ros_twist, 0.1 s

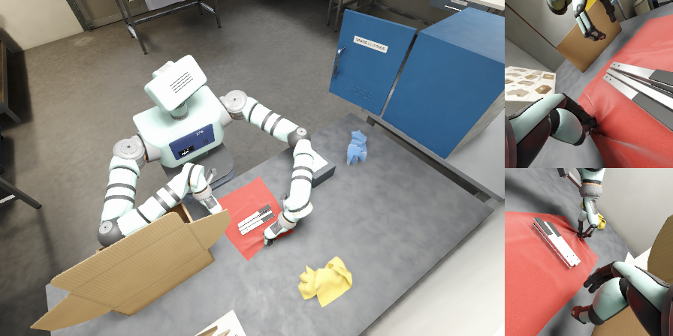R 411 -63 74, -13 -1 -99, 99 7 -13, 34, tips 13 16 104, 18 63 105, 3 63 105. L 586 60 15, -1 -3 -100, 1 100 -3, 0, tips 6 -44 99, 15 -44 103, 2 -48 105. Base. Camera 884 -138 925, -54 28 -79, 54 84 -7

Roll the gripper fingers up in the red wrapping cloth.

right_twist: {linear: {x: 0.000, y: 0.000, z: 0.000}, angular: {x: 0.00, y: 0.00, z: 0.00}}
right_gripper: {position: 0.034}
right_thumb: {thumb_x: 0.000, thumb_y: 0.000, thumb_z: 0.000}
right_index: {index_x: 0.000, index_y: 0.000, index_z: 0.000}
right_middle: {middle_x: 0.000, middle_y: 0.000, middle_z: 0.000}
left_twist: {linear: {x: -0.010, y: 0.002, z: 0.033}, angular: {x: 0.00, y: 0.00, z: 0.00}}
left_gripper: {position: 0.000}
left_thumb: {thumb_x: 0.000, thumb_y: 0.000, thumb_z: 0.000}
left_index: {index_x: 0.000, index_y: 0.000, index_z: 0.000}
left_middle: {middle_x: 0.000, middle_y: 0.000, middle_z: 0.000}
cmd_vel: {linear: {x: 0.000, y: 0.000}, angular: {z: 0.00}}
